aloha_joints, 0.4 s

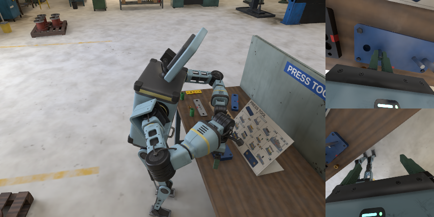R joints 131 73 -101 122 108 -101 50, 345 -350 316, 0 0 -100, 0 -100 0, 110. L joints 91 28 -101 112 76 -79 108, 364 88 60, -1 0 -100, 38 -93 -1, 11. Torso joints 504. Base. Camera 250 -1042 1087, -18 78 -60, 97 23 0
[1.580, 0.496, -1.769, 1.958, 1.321, -1.377, 1.888, 0.10, 2.295, 1.270, -1.758, 2.123, 1.877, -1.757, 0.868, 1.00, 0.504, 0.000, 0.000, 0.000]

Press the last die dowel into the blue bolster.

[1.578, 0.496, -1.771, 1.957, 1.318, -1.375, 1.888, 0.23, 2.291, 1.270, -1.760, 2.122, 1.875, -1.755, 0.867, 1.00, 0.505, 0.000, 0.000, 0.000]
